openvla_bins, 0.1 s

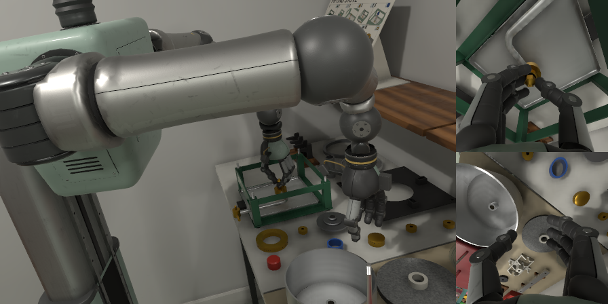R 288 157 784, 15 91 38, 63 -38 67, 49, tips 0 -35 145, 23 32 146, 0 33 146, -23 33 147. L 166 91 1197, 18 91 38, -85 -6 53, 12, tips 0 13 143, 23 -10 145, 0 -17 147, -23 -10 145. Base. Camera 1448, -17 -91 -38

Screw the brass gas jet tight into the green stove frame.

128 128 128 128 128 128 100 128 128 128 128 128 128 128 128 128 128 128 128 128 128 128 136 168 145 0 128 128 128 128 128 128 128 128 128 128 128 128 128 128 128
